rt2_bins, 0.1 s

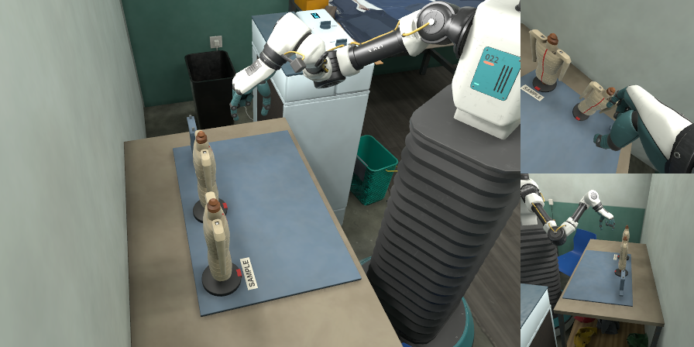R 445 -426 352, 0 -2 -100, 89 -45 1, 40, tips 15 9 124, 15 84 125, 6 44 74, -10 40 66, -21 39 59. Base. Camera 1062 234 979, -52 -52 -68, -71 70 0

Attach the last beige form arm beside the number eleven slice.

0 127 129 128 128 128 128 149 128 128 128 128 128 128 128 128 128 128 128 128 128 128 128 128 128 128
